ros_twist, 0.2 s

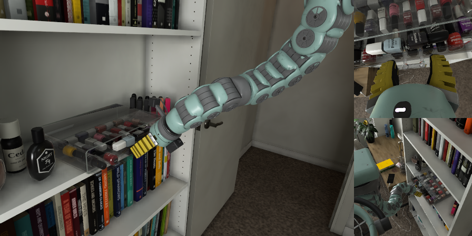R 602 196 30, 70 3 -71, 4 -100 -1, 61. Camera 195 682 348, 51 -79 -34, -83 -55 6

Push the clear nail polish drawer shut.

twist: {linear: {x: 0.081, y: 0.005, z: 0.002}, angular: {x: 0.03, y: -0.03, z: 0.00}}
gripper: {position: 0.060}
